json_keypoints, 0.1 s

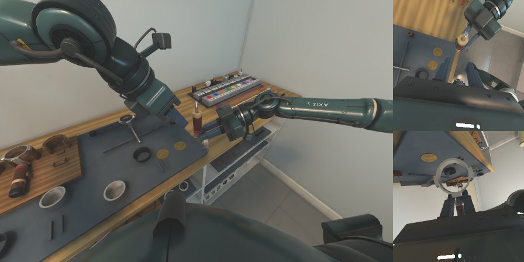R 401 -70 152, -1 90 -43, -100 -1 0, 20. L 367 0 254, 25 -43 -86, -85 -53 2, 39. Base. Camera 110 -12 456, 71 -10 -70, -14 -99 0
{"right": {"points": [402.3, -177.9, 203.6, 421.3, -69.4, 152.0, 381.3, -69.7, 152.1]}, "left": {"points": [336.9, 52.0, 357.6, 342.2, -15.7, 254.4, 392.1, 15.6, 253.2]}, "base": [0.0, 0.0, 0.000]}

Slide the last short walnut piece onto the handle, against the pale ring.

{"right": {"points": [402.4, -177.4, 204.1, 411.4, -68.9, 152.6, 391.4, -69.1, 152.6]}, "left": {"points": [337.0, 52.6, 357.3, 342.4, -15.3, 254.2, 392.3, 16.0, 253.0]}, "base": [0.7, -2.8, -0.020]}
